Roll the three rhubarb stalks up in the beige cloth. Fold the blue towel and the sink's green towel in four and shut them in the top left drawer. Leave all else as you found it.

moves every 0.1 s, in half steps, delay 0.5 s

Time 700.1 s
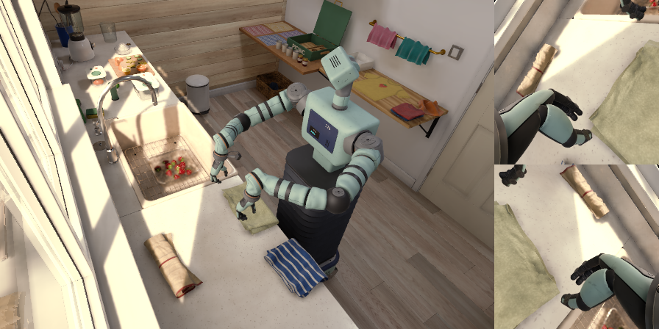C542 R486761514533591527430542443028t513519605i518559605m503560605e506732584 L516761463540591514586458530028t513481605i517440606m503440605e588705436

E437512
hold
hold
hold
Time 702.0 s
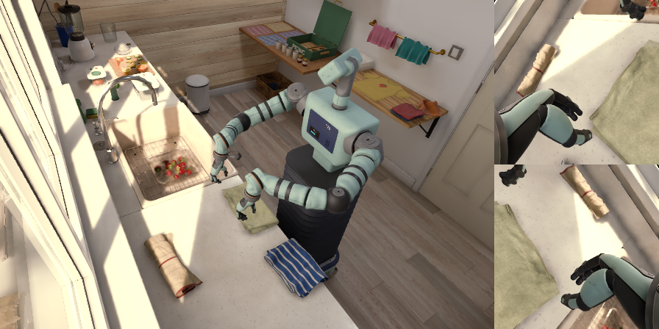C542 R486761514533591527430542443028t513519605i518559605m503560605e506732584 L516761463540591514586458530028t513481605i517440606m503440605e588705436

E595494
E563496
hold
hold
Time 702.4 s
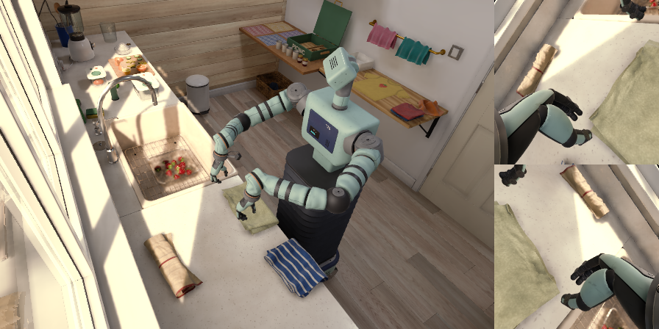C542 R486761514533591527430542443028t513519605i518559605m503560605e506732584 L516761463540591514586458530028t513481605i517440606m503440605e588705436

hold
hold
hold
hold
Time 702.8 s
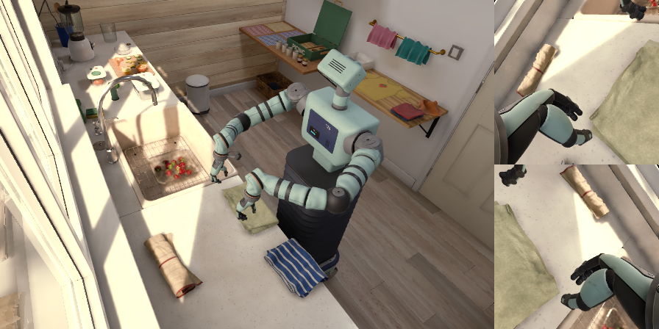C542 R486761514533591527430542443028t513519605i518559605m503560605e506732585 L516761463540591514586458530028t513481605i517440606m503440605e588705436

hold
B496500500
B486501500
B472501499
B459502498
B449502498
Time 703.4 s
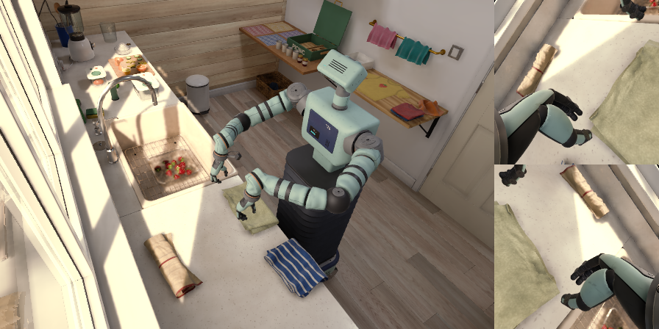C542 R486761514533591527430542443028t513519605i518559605m503560605e506732584 L516761463540591514586458530028t513481605i517440606m503440605e588705436

B444502498
B443503498
B446503498
R493502496 B453502499
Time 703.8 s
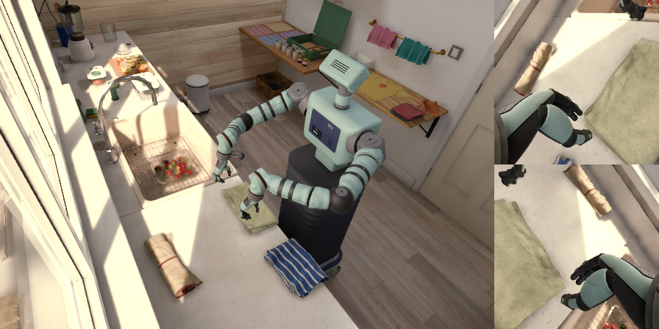C542 R494761519533590527430543443028t513519605i518559605m503560605e516732591 L524761468541590514585457530028t513481605i517440606m503440605e598705441

B464501499
B478501499
B492501500
hold
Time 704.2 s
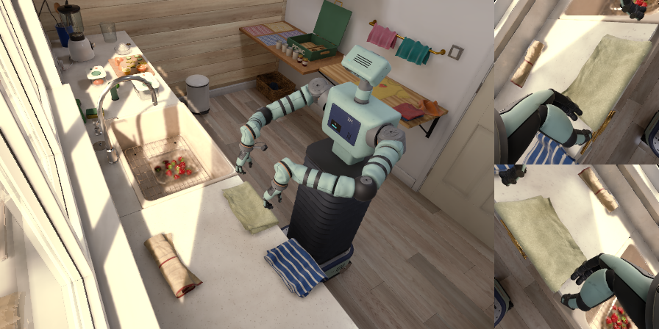C542 R519760532533591526429542443028t513519605i518559605m503560605e539732602 L548760481540591513586458529028t513481605i517440606m503440605e619705453

hold
hold
hold
hold
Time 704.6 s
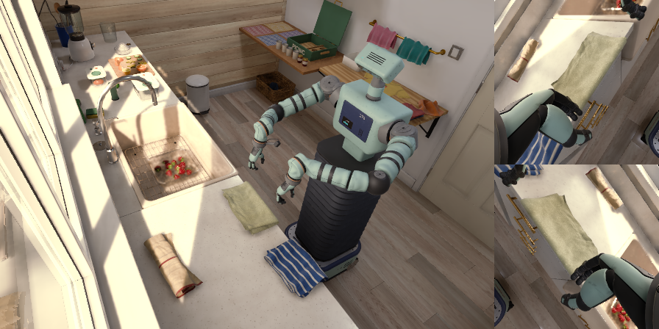C542 R529760537533591526429542443028t513519605i518559605m503560605e549732607 L558760486540591513586458529028t513481605i517440606m503440605e628705458

hold
hold
hold
hold
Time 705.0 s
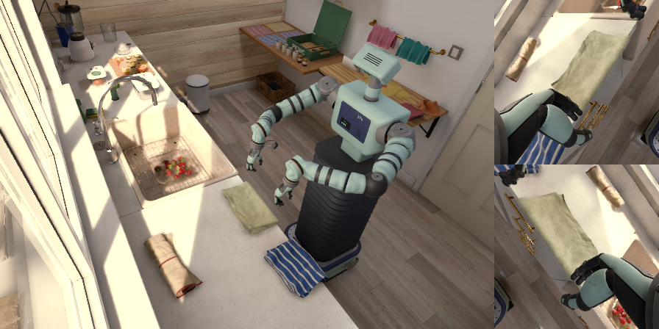C542 R526761536533590526429543444028t513519605i518559605m503560605e548732607 L556761485540591513586458529028t513481605i517440606m503440605e628705458

R502498501 L502500501
R503508502e486490508 L503508502e496510500
R503526502e473490515 L503526502e495526497
R501542503e471500516 L502542501e491540495
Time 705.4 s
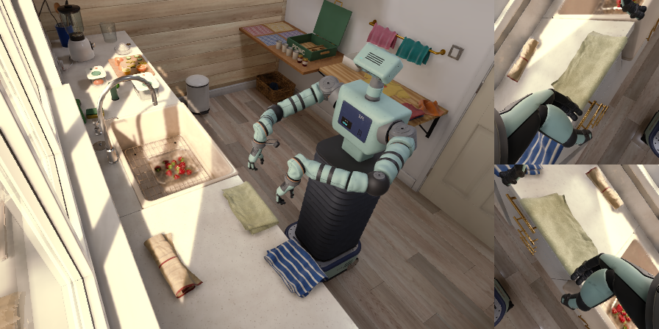C542 R527761536533591526429542444028t513519605i518559605m503560605e548732607 L556761485540591513586458529028t513481605i517440606m503440605e628705458

R499550502e474506513 L500548500e492544493
R500546500e479508509 L500544500e492542493
R502534501e481510505 L502534501e492536493
R503528502e479506504 L503530502500500500500e492532493
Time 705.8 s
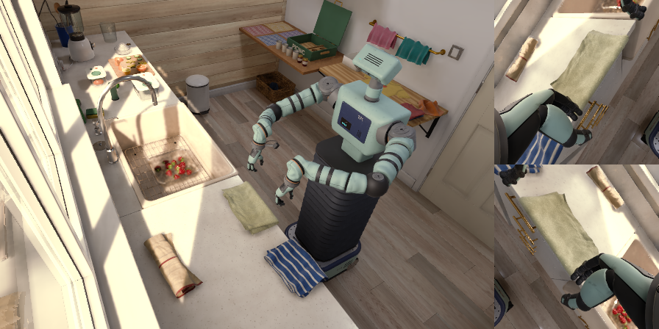C542 R527764536533591526429542444028t513519605i518559605m503560605e546731609 L557764485540591513586458529028t513481605i517440606m503440605e628708457

R505520503e477500503 L505522503e493528492
Re483488502 Le495514493
hold
hold
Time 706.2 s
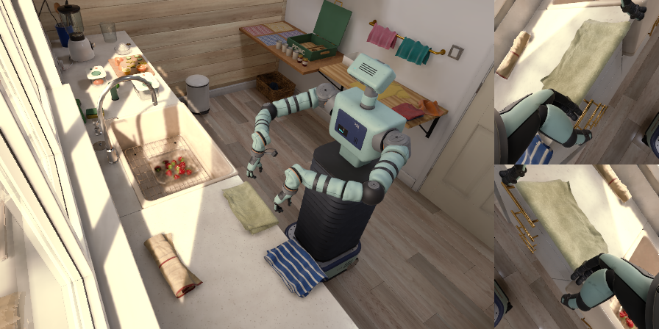C542 R527775536533591527429542444028t513519605i518559605m503560605e541733612 L556775485540591513586458529028t513481605i517440606m503440605e627717456

hold
hold
hold
Lt508496500i501493500m500498501
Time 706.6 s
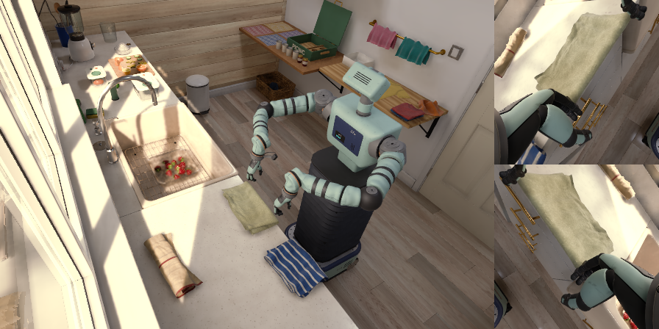C542 R527778536533591526429542444028t513519605i518559605m503560605e537731613 L556778485540591513586458529028t513481605i517440606m503440605e626720454

Lt529483496i502475498m500487503
Lt542466484i503458490m500460499
Lt537452470i504452481m500443488
Lt510446462i503465481m501446479
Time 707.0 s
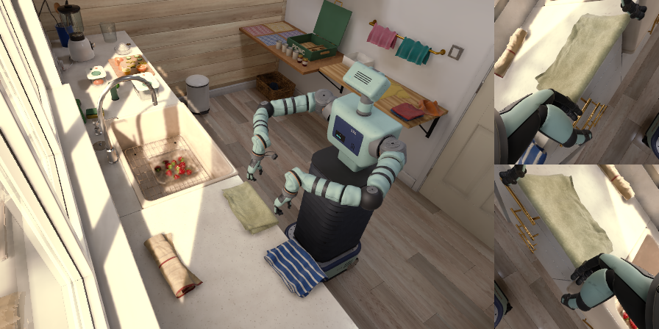C542 R527778537533591526429542444028t513519605i518559605m503560605e537731613 L557778486540591513586458529028t513481605i517440606m503440605e626720454

Lt493459469i502479484m501471484
Lt489477481i501493494m500486488
Lt494492493i500503502m500497496
Lt500499499i499520510m500510506
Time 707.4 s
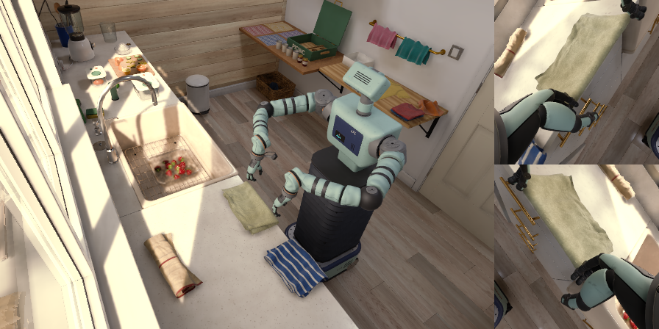C542 R527778536533591526429542444028t513519605i518559605m503560605e537731613 L556778485540591513586458529037t553454593i520402599m503406607e626720454

Lt503503502i498538508m500533512
Lt503504504i498541500m500545508
Lt503504504i498531494m500542498
Lt503504503i499515494
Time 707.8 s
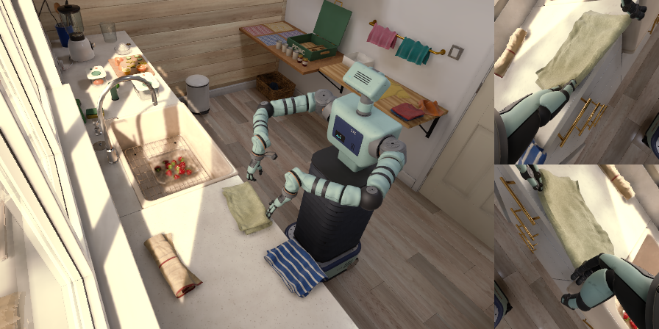C542 R527778536533591526429542444028t513519605i518559605m503560605e537731613 L556778485540591513586458529022t549414562i522384585m504375589e626720454

Lt502502501
Lm500504498
L502498501499500502500
L507502499498500508500
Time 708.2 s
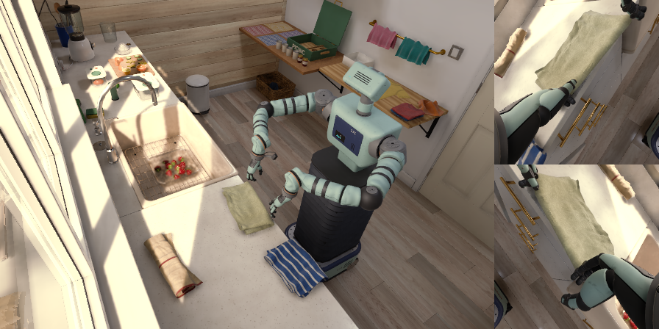C542 R527778536533591526429542444028t513519605i518559605m503560605e537731613 L556778485540591513586458529000t552417566i520427591m504418599e626720454

L513508498494500515500
L518512496492500523500
L522516498492500526500
L523518497492498527500
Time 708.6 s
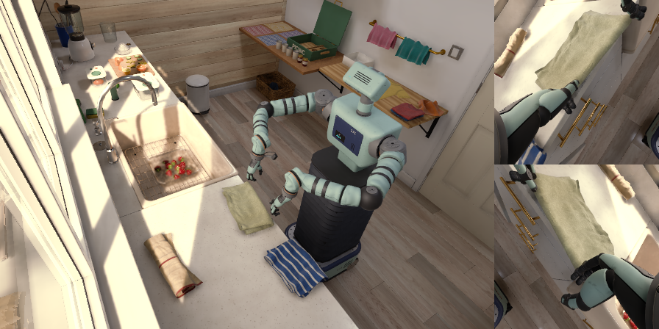C542 R527778536533591526429542444028t513519605i518559605m503560605e537731613 L556778485540591513586458529000t554419567i519433588m504429594e626720454

L523520497491498529500
L523522497490500531500
L523522497490500531500
L524522495490500531500
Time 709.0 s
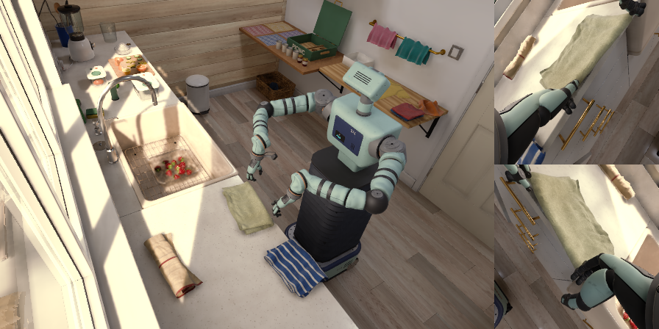C542 R527778536533591526429542444028t513519605i518559605m503560605e537731613 L559782485525596508591473531000t554419567i519433588m504429594e633722450

L522524494489500533500
L517526494489500533500
L514524492490500531500
L511526492491500529500
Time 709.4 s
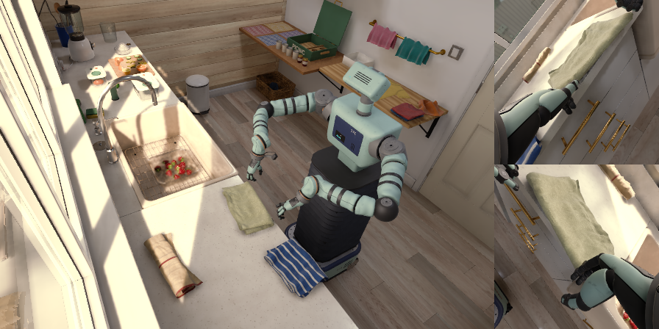C542 R527778536533591526429542444028t513519605i518559605m503560605e537731613 L563787483502600501594498533000t554419567i519433588m504429594e643729446

L509526491489500528500
L509528489489500528500e530542508
L507530488491500529500e529542509
L505530487490500531500e528546516
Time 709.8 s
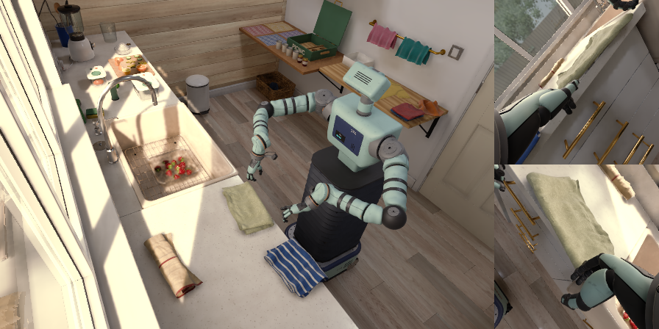C542 R527778536533591526429542444028t513519605i518559605m503560605e537731613 L566793481478597493592523532000t554419567i519433588m504429594e654738445

L505530487488500530500e526546519
L502532488489500528500e520544521
L500532488492500527500
L500528488490500526500
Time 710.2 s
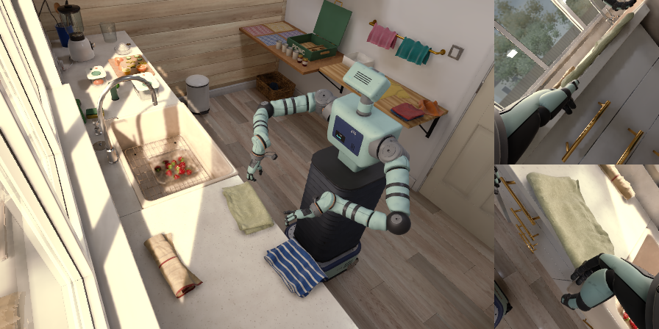C542 R527778536533591526429542444028t513519605i518559605m503560605e537732613 L567800478458590486585544530000t554419567i519433588m504429594e661748447

L498526487490500526500
L492526486490500526500
L486524485491500525500
L479522484491500525500
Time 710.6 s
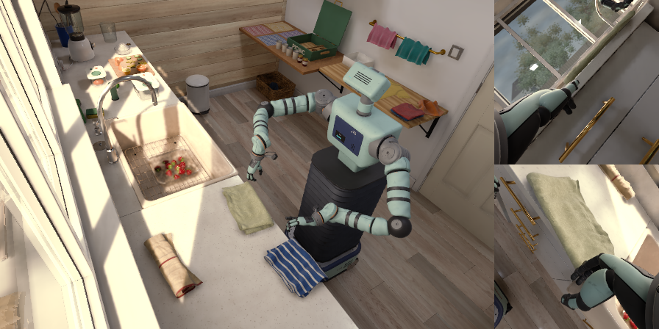C542 R527778536533591526429542444028t513519605i518559605m503560605e537731613 L567807475440577480573563526000t554419567i519433588m504429594e666757451

L474522481492500523500
L474518481493500521500e465524526
L478514486495500518500
L488508493497500510500
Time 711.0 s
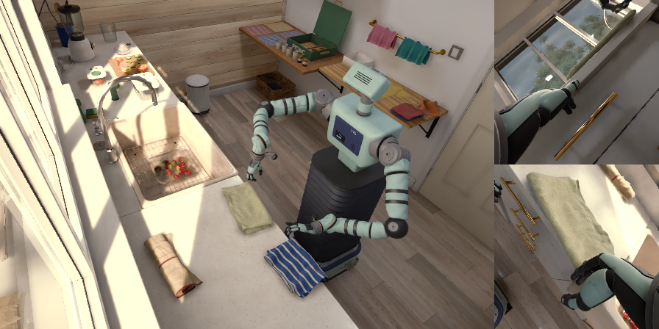C542 R527778536533591526429542444028t513519605i518559605m503560605e537731613 L564813471426563474559578520000t554419567i519433588m504429594e667766457

L497500498498498503500
hold
L502496501500500500500
hold
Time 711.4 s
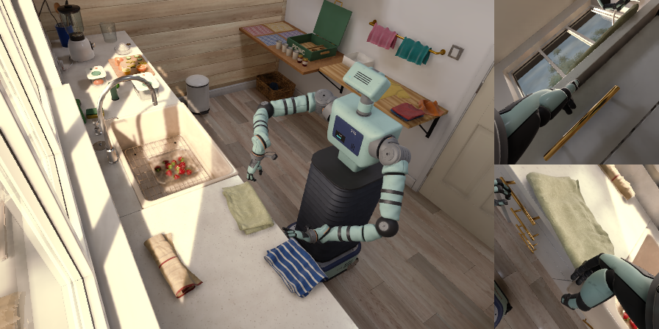C542 R527778536533591526429542444028t513519605i518559605m503560605e537731613 L558817467417548472546588516000t554419567i519433588m504429594e661772463

hold
L493498496
L484500491
L476500489
L476500486
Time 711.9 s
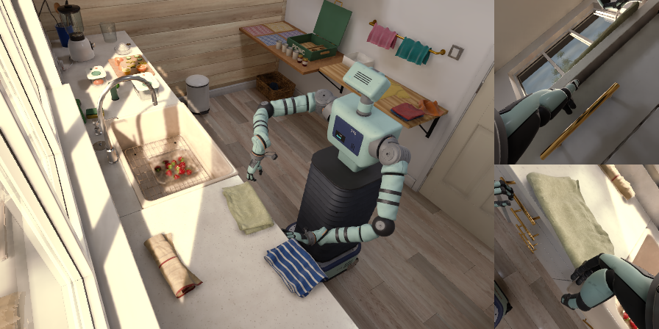C542 R527778536533591526429542444028t513519605i518559605m503560605e537731613 L558818466416547471544588515000t554419567i519433588m504429594e660773464

L479502488
L484502491
L493506496
L499508502
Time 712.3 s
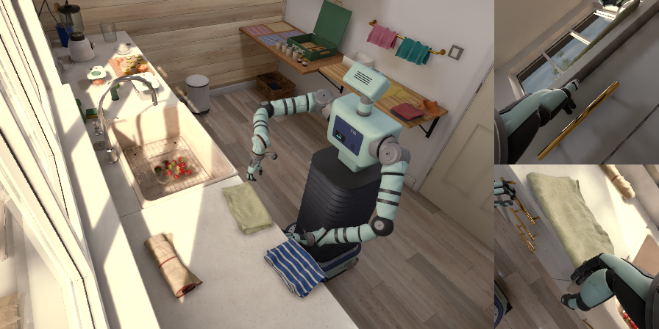C542 R527778536533591526429542444028t513519605i518559605m503560605e537731613 L555818465416547471544588515000t554419567i519433588m504429594e657773464

L501510503
L502514501
L503516502
L503516502
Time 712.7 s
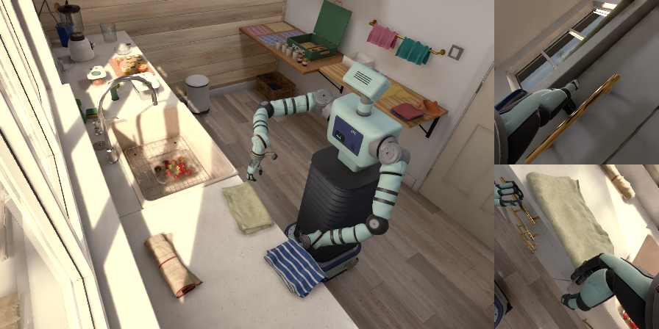C542 R527778536533591526429542444028t513519605i518559605m503560605e537731613 L551820462416547471544588515000t554419567i519433588m504429594e653773466

L503514502
L503512502
L502506501
hold
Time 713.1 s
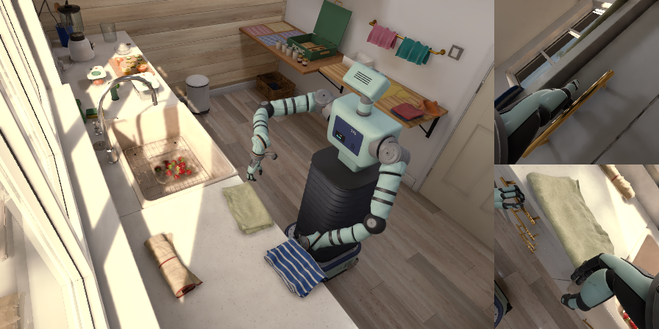C542 R527778536533591526429542444028t513519605i518559605m503560605e537731613 L551823462416547471544588515000t554419567i519433588m504429594e652775468

hold
L505496503m500504498
L507496504i500506496m500506495
L509498505t499500500i500507495m500507495
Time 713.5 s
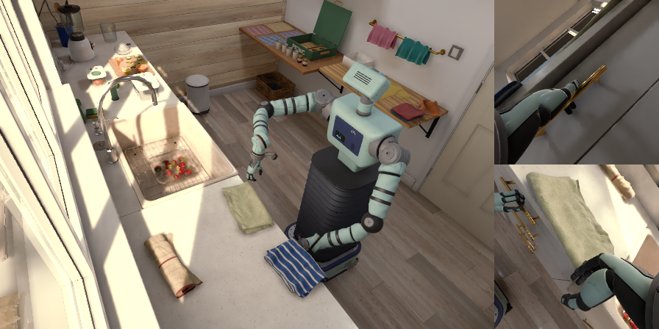C542 R527778536533591526429542444028t513519605i518559605m503560605e537731613 L551827462416547471544588515000t554419567i519432588m504429594e651776471

L512498507t497499500i500508495m500507496
L516498509500500500500t496498500i500508496m500507496
L519498511t495498499i500509496m500508495
L523498513m500507495
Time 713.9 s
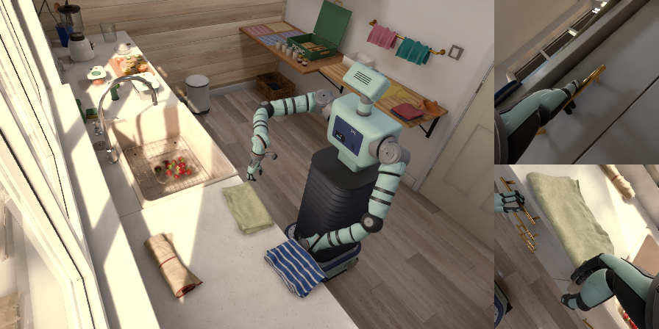C542 R527778536533591526429542444028t513519605i518559605m503560605e537731613 L551827463417547471544588516000t554419567i519432588m504433592e651776470

L526498515t497499499i500508497
L530498517497502501500t497499499i500507497
L533498519i500505498
L533500519
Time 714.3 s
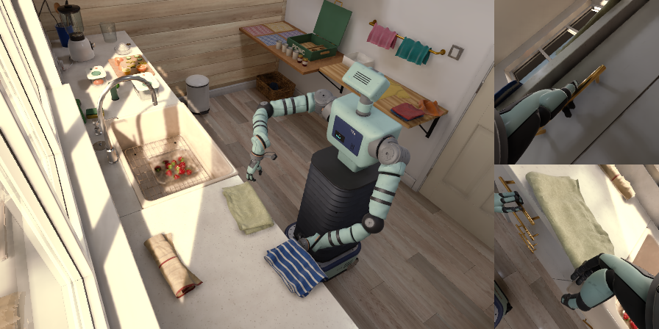C542 R527778536533591526429542444028t513519605i518559605m503560605e537731613 L552827463418549471546587517000t551418567i519434585m504441586e652776469

L532498516499500502500i500503499e515502497
L531498515500500500500e516498493
L531500518498500499500t501500500
L533500519501500498500t502501501
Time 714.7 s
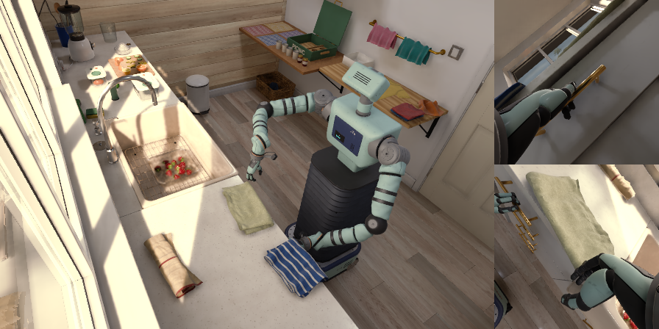C542 R527778536533591526429542444028t513519605i518559605m503560605e537731613 L556827465418550472547586517000t547417565i519435585m504445583e656776468

L534498517501500498500t503501501
L531498518t503501501i500502500
L530498517500500500500t503501501
L526498515501500498500t503501501
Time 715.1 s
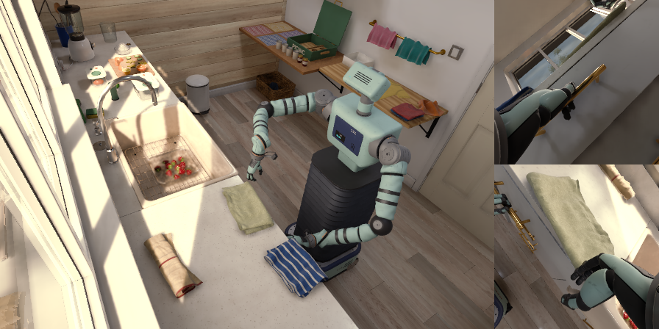C542 R527778536533591526429542444028t513519605i518559605m503560605e537731613 L562827469419551472548586517000t546416565i519435584m504445583e661776466

L523498513
Lt502501500
hold
L506498501
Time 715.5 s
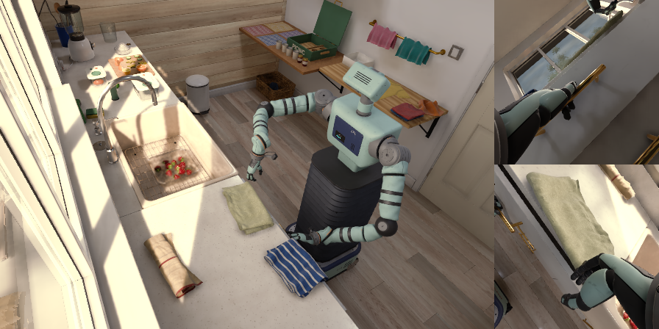C542 R527778536533591526429542444028t513519605i518559605m503560605e537731613 L567827472420553472550585518000t550418566i519435585m504445583e666776465

hold
L507498504
L514498508498500499500
L525498512t501500500
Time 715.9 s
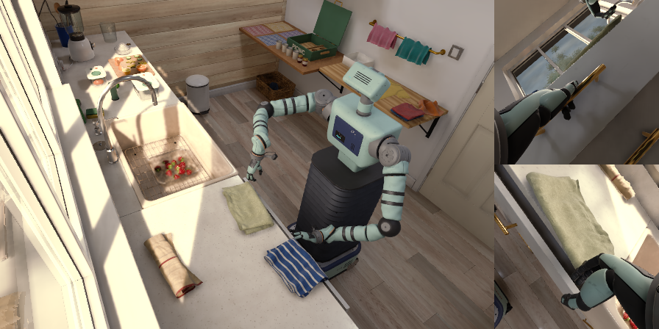C542 R527778536533591526429542444028t513519605i518559605m503560605e537731613 L570827473421554472551584518000t552419567i519435585m504445583e668776465

L533498519501502498500
L537498521501502498500
L538498522501500498500
L540498523501500498500e520498497
L542498524501500498500
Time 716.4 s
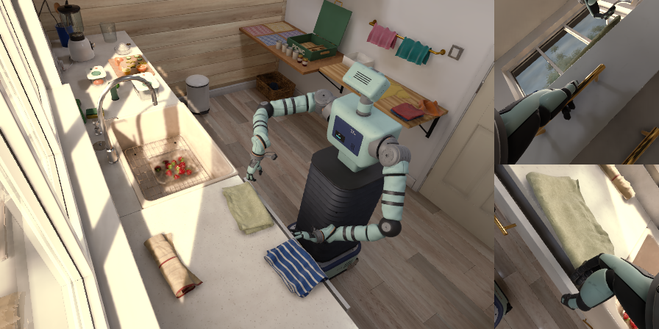C542 R527778536533591526429542444028t513519605i518559605m503560605e537731613 L572827474421555472552584518000t553419567i519434585m504445583e670775465

L542498524499500497500
L544498524499500497500
L544498524501500498500
L545498523501500498500
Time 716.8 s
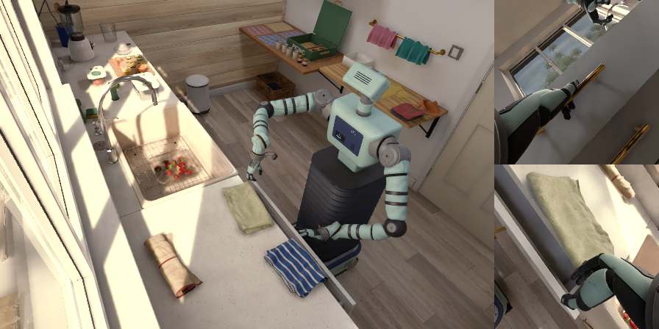C542 R527778536533591526429542444028t513519605i518559605m503560605e537731613 L579827479423558473554582519000t553419567i519434585m504445583e675775464

L543498522500500496500
L540498523
L538498522501500498500e518496501
L537498521501500498500
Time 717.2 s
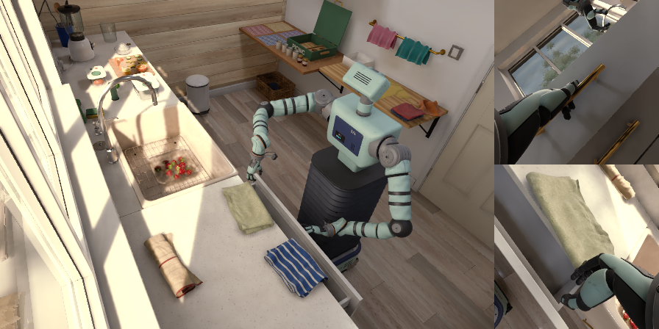C542 R527778536533591526429542444028t513519605i518559605m503560605e537731613 L587827483425560474557580520000t553419567i519434585m504445583e681774464

L533498519501500498500
L530498517
L527498513500502500500
L518498508
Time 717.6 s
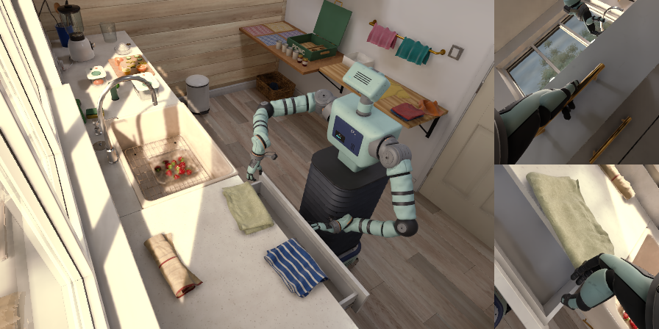C542 R527778536533591526429542444028t513519605i518559605m503560605e537731613 L595827488427563474560577521000t553419567i519434585m504445583e686773464

L509498505500500500500
hold
hold
hold
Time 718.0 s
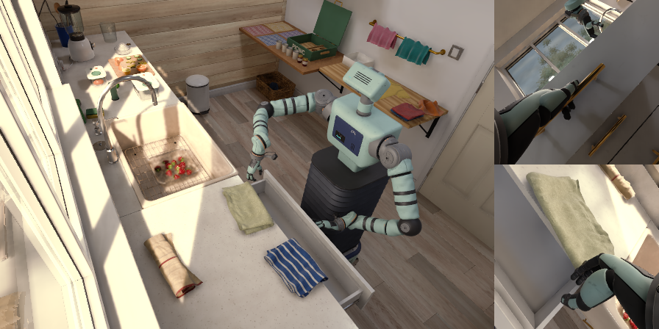C542 R527778536533591526429542444028t513519605i518559605m503560605e537731613 L601827491428565475561576521000t553419567i519434585m504445583e690773465

L502498501 B499500500
L498498499 B497500500
L495498497 B495500500
L491498495 B493500500
L488498493 B491500500
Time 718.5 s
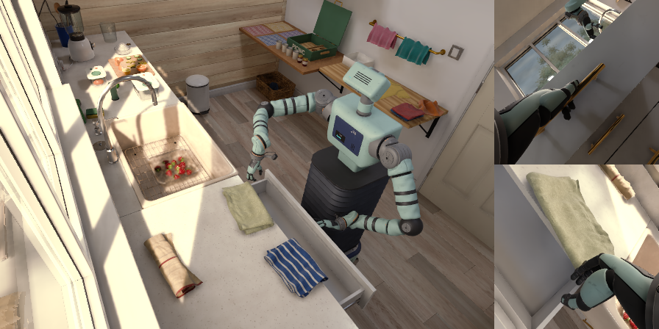C542 R527778536533591526429542444028t513519605i518559605m503560605e537731613 L602827491428565475561576522000t553419567i519435585m504445583e691773465

L485498489 B489500499
L484498488 B488500499
L481498489 B487500500
L479498488e478500494 B486500500
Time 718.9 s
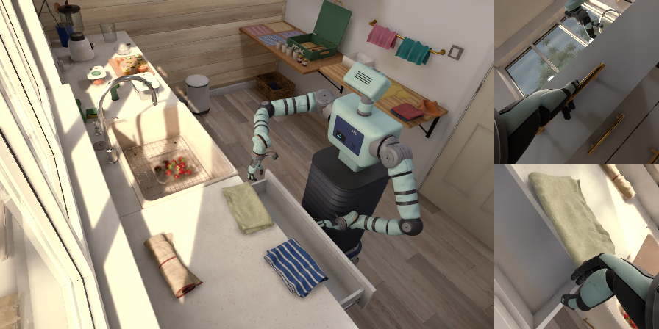C542 R529778537533591526429542444028t513519605i518559605m503560605e539731614 L602827491428565475561576522000t553419567i519435585m504445583e691773466

L477498487e476498494 B485500500
L477498487e480500495 B484500500
L477496487e481502496 B484500499
L477496487e481502496 B485500499
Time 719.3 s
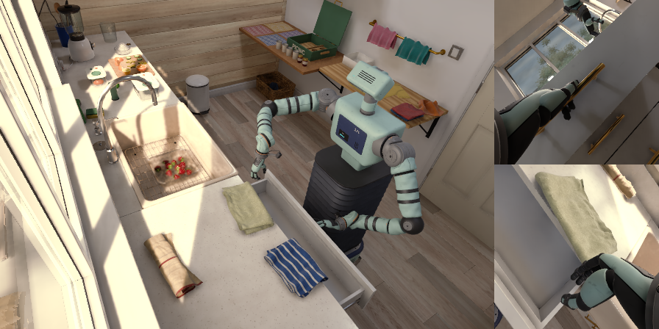C542 R534778540533591526429542444028t513519605i518559605m503560605e543731617 L602827491428565475561576522000t553419567i519435585m504445583e693773468

L479498488e482500499 B485500500
L479498488e482500499 B486500500
L483498490e485500498 B487500499
L484498491e485502498 B488500499
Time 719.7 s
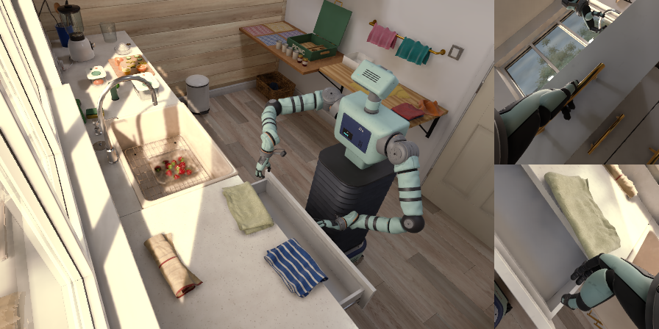C542 R540778544533591526429542444028t513519605i518559605m503560605e549732620 L602827491428565476562576522000t553419567i519435585m504445583e694772470

L486496492 B489500500
L490498494 B491500500
L493498496 B493500500
L497496498 B495500500
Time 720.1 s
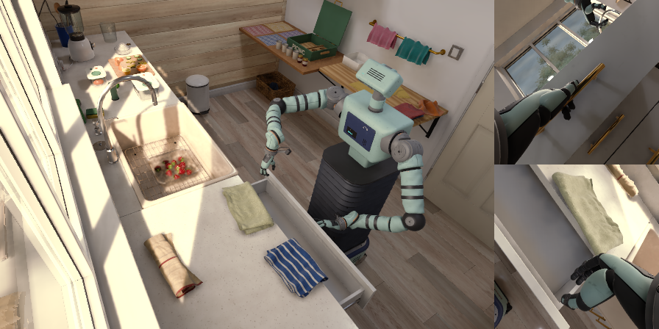C542 R545778547533591526429542444028t513519605i518559605m503560605e555731623 L602827491428565476562576522000t553419567i519435585m504445583e696772472

L498498499
hold
hold
hold
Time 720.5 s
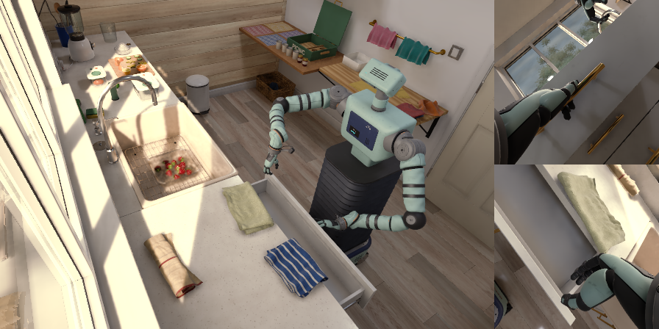C542 R549778549533591526429542444028t513519605i518559605m503560605e559731625 L602827492428565476562576522000t553419567i519435585m504445583e697772474

hold
L509496505500500500500
L513496510
L518496512501500498500
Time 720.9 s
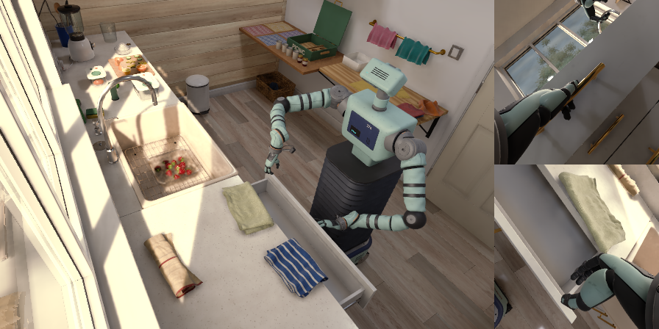C542 R549778549533591526429542444028t513519605i518559605m503560605e559731626 L602827492428565476562576521000t553419566i519435585m504446583e698772474

L523494513
L524494515498500499500
L524494515
L520494513
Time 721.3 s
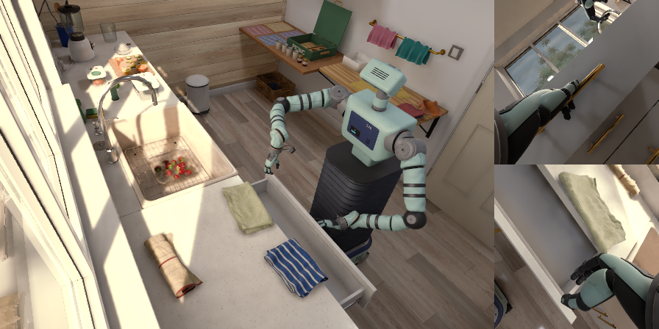C542 R549778549533591526429542444028t513519605i518559605m503560605e559731626 L603827492429566476562575522000t553419567i519435585m504446583e698772474

L517496511500500500500
L511496509
hold
hold
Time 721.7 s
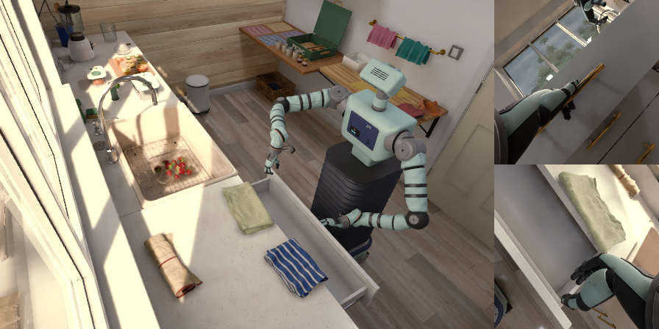C542 R549778549533591526429542444028t513519605i518559605m503560605e559731626 L607827494430567476564574522000t553419567i519435585m504446583e701772474

hold
L511496509
L520494513498500499500
L525494516
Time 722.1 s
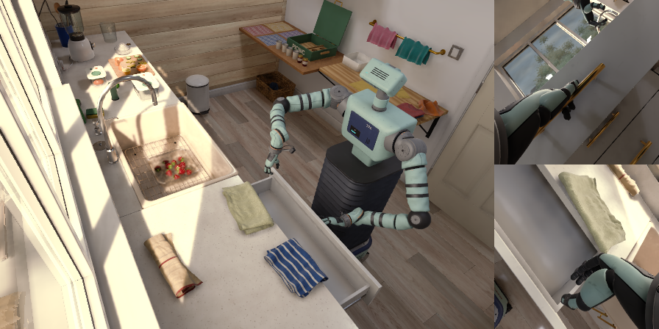C542 R549778549533591526429542444028t513519605i518559605m503560605e559731626 L609827496431568476564573523000t553419567i519436585m504446583e703772474

L524496515500500500500
L517496511
hold
hold
hold
